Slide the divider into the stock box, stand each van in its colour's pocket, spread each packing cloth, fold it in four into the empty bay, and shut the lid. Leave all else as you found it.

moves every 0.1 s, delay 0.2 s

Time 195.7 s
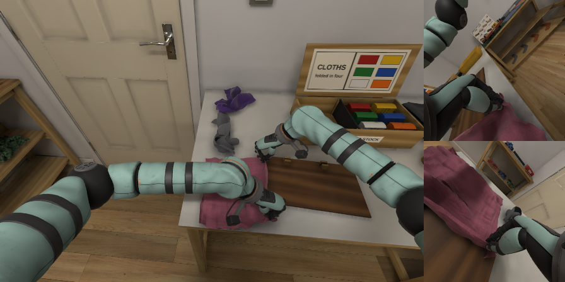C547 R541634353515599499406514531000t512535605i518542606m502540605e591584284 L537634305515599499401515504000t511467605i518461605m504459606e435588299 E505538

R498490498499500489500 L499490501499500488500
R498491499499500490500 L499490501499500489500
R498492499499500491500 L499492500500500491500
R499494498500500493500 L500494500500500494500
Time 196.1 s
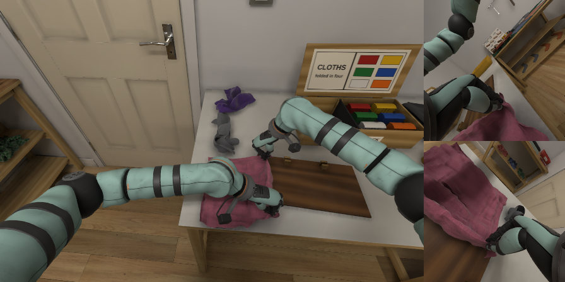C547 R541630352532595498410531530000t512535605i518542606m502540605e589578288 L537630306533594497406533504000t511467605i518461605m504459606e430592296 E505538

R499496498500500496500 L500496499500500496500
L500497499
R500498499
hold
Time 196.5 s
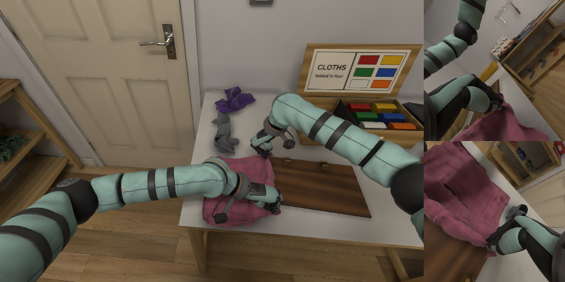C547 R541628352542591497414541530000t512535605i518543606m502540605e586575290 L537628306542591497410543504000t511466605i518461605m504459606e427595294 E505538

hold
R501501499500500502500 L501502498500500502500
R502505498500500504500 L502506498500500504500
R503507498501500505500 L503508498500500505500
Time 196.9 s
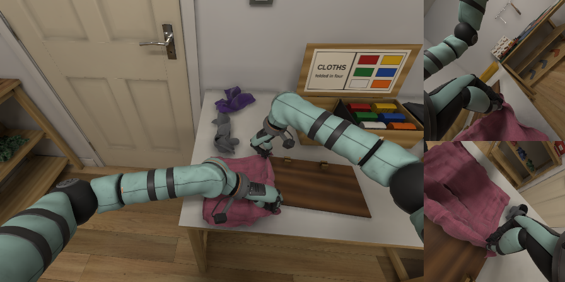C547 R541628352541591497413540530000t512535605i518543606m502540605e586576290 L538628306541591497409541504000t511466605i518461605m504459606e428595295 E505538

R504507499501500505500 L503509497501500506500
R504508499501500505500 L503510498501500506500
R503508498500500506500 L503509498501500506500
R502506499500500505500 L502508497501500505500
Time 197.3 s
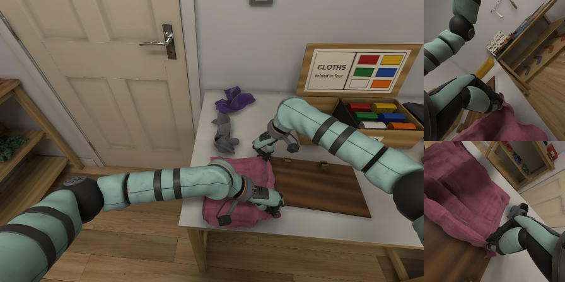C547 R543632352535594498411534530000t512535605i518542606m502540605e588578288 L538632306534594497406535504000t511466605i518461605m504459606e430594295 E505538

R502506498501500504500 L502507498501500504500
R501504498501500503500 L501505498500500503500
R501501499500500502500 L500502498500500502500
L500500499
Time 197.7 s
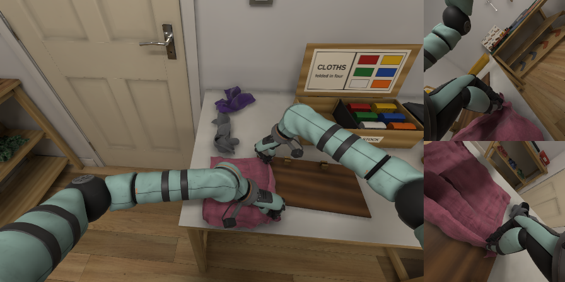C547 R544635352528596498409527530000t512535605i518542606m502540605e590582285 L540637306528596498404528504000t511466605i518461605m504459606e434594296 E505538

R499499499
hold
hold
hold
hold
